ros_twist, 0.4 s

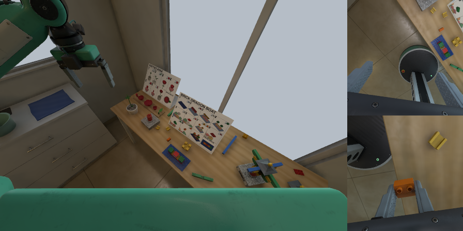R 103 -319 107, 1 -1 -100, 75 -66 1, 31. L 491 285 578, 0 0 -100, 0 -100 0, 110. Base. Camera 130 -1 828, 64 0 -77, 0 -100 0

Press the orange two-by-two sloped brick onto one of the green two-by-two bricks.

right_twist: {linear: {x: 0.158, y: 0.176, z: 0.003}, angular: {x: 0.00, y: 0.00, z: 0.00}}
right_gripper: {position: 0.000}
left_twist: {linear: {x: 0.000, y: 0.001, z: 0.000}, angular: {x: 0.00, y: 0.00, z: 0.00}}
left_gripper: {position: 0.110}
cmd_vel: {linear: {x: 0.000, y: 0.000}, angular: {z: 0.000}}
